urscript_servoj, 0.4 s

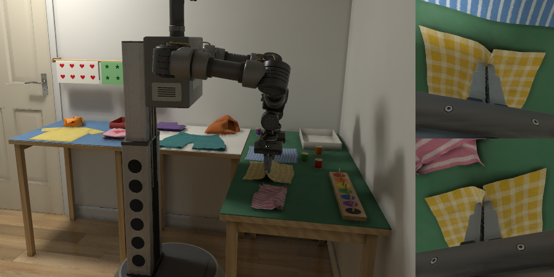R joints 85 9 -118 100 -62 -10 98, 444 -86 806, 0 0 -100, -99 13 0, 2. L joints 86 11 -119 97 -61 -7 78, 466 102 806, 0 0 -100, 99 -13 0, 2. Torso joints 765. Base. Camera 399 -1638 1332, -13 96 -25, 99 13 1
servoj([1.4836, 0.1521, -2.0652, 1.7475, -1.0842, -0.1722, 1.7027]) # right
rq_move(251) # right
servoj([1.4929, 0.1880, -2.0693, 1.6873, -1.0683, -0.1282, 1.3543]) # left
rq_move(251) # left
set_torso([0.765])
set_base([0.000, 0.000, 0.0000])

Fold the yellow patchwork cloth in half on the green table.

servoj([1.5452, 0.1707, -2.0257, 1.8066, -1.1234, -0.1245, 1.7144]) # right
rq_move(255) # right
servoj([1.5510, 0.2051, -2.0257, 1.7599, -1.1204, -0.0970, 1.4337]) # left
rq_move(255) # left
set_base([0.000, 0.000, 0.0001])
